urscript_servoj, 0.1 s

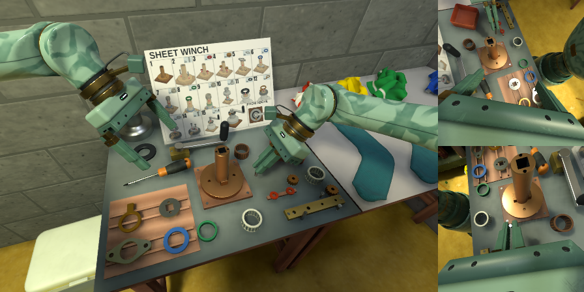R joints 95 31 -98 81 -81 76 -93, 524 -62 875, -22 53 -82, 93 38 0, 7. L joints 118 56 -106 108 -74 75 -79, 470 164 995, -9 -56 -82, -98 17 -1, 110. Torso joints 259. Base. Head 6 46. Camera 180 8 1295, 70 7 -72, 10 -100 0
servoj([1.6610, 0.5333, -1.7046, 1.4190, -1.4097, 1.3223, -1.6272]) # right
rq_move(239) # right
servoj([2.0585, 0.9700, -1.8544, 1.8770, -1.2922, 1.3076, -1.3779]) # left
rq_move(0) # left
set_torso([0.259])
set_base([0.000, 0.000, 0.0000])
set_head([0.0996, 0.7969])

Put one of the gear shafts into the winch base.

servoj([1.6543, 0.4124, -1.6923, 1.3036, -1.4095, 1.3228, -1.6159]) # right
rq_move(242) # right
set_head([0.1021, 0.7975])
